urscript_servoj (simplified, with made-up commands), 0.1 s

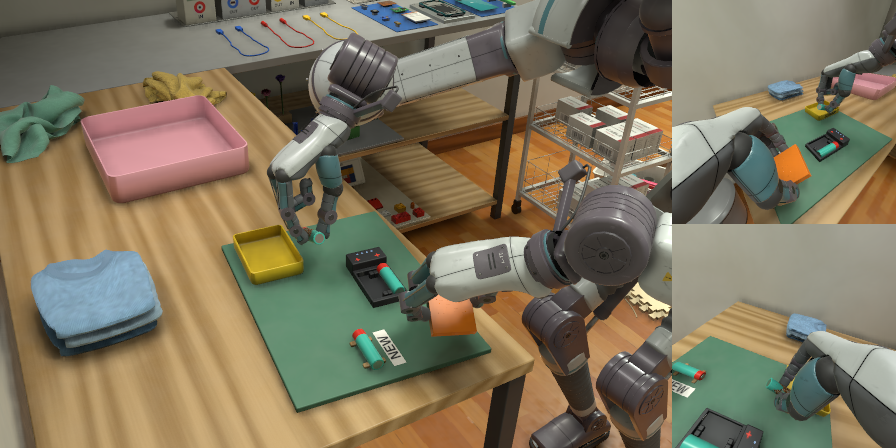R joints 91 43 -44 124 -134 93 -109, 723 -113 86, 4 27 -96, 99 -14 0, 3, tips 21 41 153, 24 74 155, 9 55 79. L joints 99 65 -59 126 82 -53 45, 644 124 86, -16 -47 -87, -92 38 -4, 51, tips 22 -20 153, 30 -91 155, 7 -92 155. Torso joints 267. Base. Camera 1112 672 667, -40 -73 -55, -87 49 -1
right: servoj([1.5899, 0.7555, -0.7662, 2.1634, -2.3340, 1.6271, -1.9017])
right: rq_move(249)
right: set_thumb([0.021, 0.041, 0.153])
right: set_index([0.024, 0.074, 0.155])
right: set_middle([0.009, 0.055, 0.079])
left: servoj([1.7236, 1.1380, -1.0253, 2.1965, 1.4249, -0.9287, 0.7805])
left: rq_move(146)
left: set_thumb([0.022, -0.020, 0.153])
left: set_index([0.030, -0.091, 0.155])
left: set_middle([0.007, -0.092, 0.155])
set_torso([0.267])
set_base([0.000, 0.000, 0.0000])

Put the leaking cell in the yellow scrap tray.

right: servoj([1.6727, 0.7463, -0.8429, 2.0864, -2.3681, 1.7089, -2.0083])
right: rq_move(255)
right: set_thumb([0.022, 0.053, 0.150])
right: set_index([0.025, 0.064, 0.151])
left: servoj([1.6598, 1.2271, -1.0266, 2.1825, 1.5722, -0.7742, 0.7313])
left: rq_move(177)
left: set_thumb([0.027, -0.072, 0.135])
left: set_index([0.030, -0.059, 0.145])
left: set_middle([0.006, -0.073, 0.149])
